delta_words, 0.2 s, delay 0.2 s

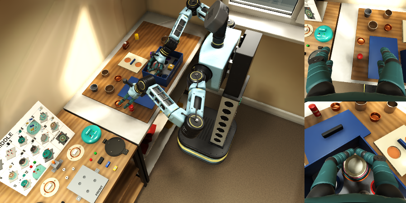R -98 1236 1128, -63 71 -32, -46 0 89, 0, tips 19 -8 131, 19 8 131, -19 41 132, -19 -41 131. L -220 1105 816, -56 79 24, 39 0 92, 112, tips 19 66 131, 19 -66 131, -19 -66 131, -19 66 131. Base. Camera 1316, -6 82 57, 100 7 0

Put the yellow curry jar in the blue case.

R left 1 up 37 away 2 cw 1 close 1t500501501i500500500m500499500r500501500 L right 0 B500500500
